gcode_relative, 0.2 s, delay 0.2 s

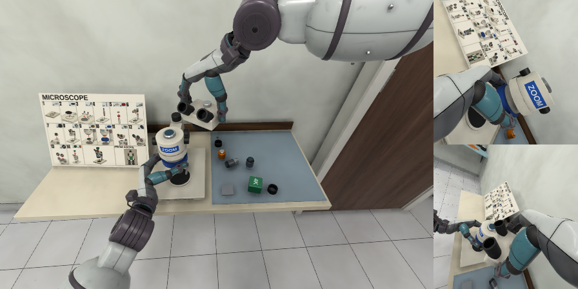R 676 8 1071, 1 0 -100, 58 82 1, 94, tips 21 2 153, 34 116 155, 9 116 154. L 679 123 868, 70 -72 -2, -70 -69 17, 86, tips 20 -11 156, 34 -114 157, 9 -121 155. Base. Head -3 43. Camera 233 -4 1352, 73 -4 -68, -5 -100 0

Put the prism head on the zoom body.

T1 G91 G1 X3.1 Y27.2 Z-4.0 A-0.4 B0.0 C7.8 S78.6
T2 G91 G1 X0.0 Y-0.4 Z0.0 A0.1 B0.0 C-0.5 S70.5
